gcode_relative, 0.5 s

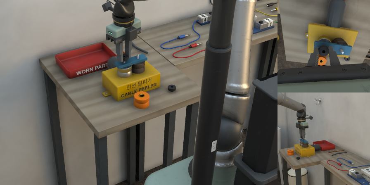R 460 75 132, 0 0 -100, 24 -97 0, 25. Camera -680 709 911, 70 -42 -58, -51 -86 1

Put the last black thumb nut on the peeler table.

G91 G1 X-0.7 Y2.1 Z16.1 A0.1 B0.0 C-1.2 S0.1
